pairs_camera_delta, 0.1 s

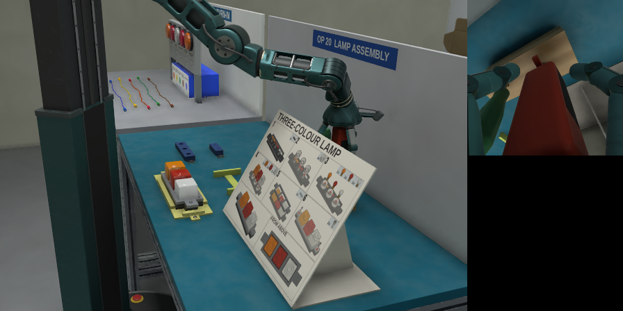R 282 3 1336, -1 94 34, -67 25 -70, 68, tips 0 -42 152, 36 21 152, -37 21 152. Base. Camera 608, 1 -94 -35

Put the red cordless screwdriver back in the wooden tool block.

position x=+0 y=-30 z=-11 rotation rx=+0.0 ry=+0.1 rz=+0.0 grip=+1 thumb thumb_x=+0 thumb_y=+0 thumb_z=+0 index index_x=+0 index_y=+0 index_z=-1 middle middle_x=+0 middle_y=+0 middle_z=+0 | base forward=+0 left=+0 turn_left=+0.0
